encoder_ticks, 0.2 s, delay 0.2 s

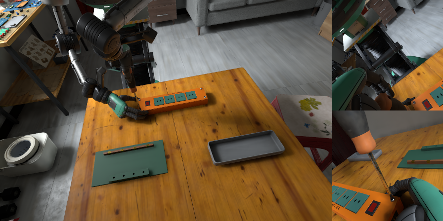R joints 14 13 -26 87 68 -42 4, 468 48 704, -20 81 -55, 97 24 0, 68, tips 15 6 124, 23 90 125, 7 89 125, -10 43 56, -22 42 51. L joints 99 9 -99 51 124 -110 -135, 496 47 897, -4 -3 -100, 100 0 -4, 24, tips 15 -27 124, 23 -66 125, 6 -67 126, -10 -43 56, -21 -38 54. Torso joints 217. Base. Camera 961 143 1237, -64 0 -77, 13 99 -10
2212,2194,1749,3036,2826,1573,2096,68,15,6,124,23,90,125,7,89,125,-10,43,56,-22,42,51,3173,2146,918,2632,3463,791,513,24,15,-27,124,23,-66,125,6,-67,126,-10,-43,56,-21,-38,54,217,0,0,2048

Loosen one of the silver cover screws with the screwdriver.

2215,2194,1749,3032,2830,1570,2091,53,15,36,121,22,74,124,7,73,122,-10,42,56,-21,41,51,3166,2144,917,2628,3458,795,509,9,17,-54,115,22,-54,121,6,-52,120,-11,-43,55,-20,-38,54,217,0,0,2048
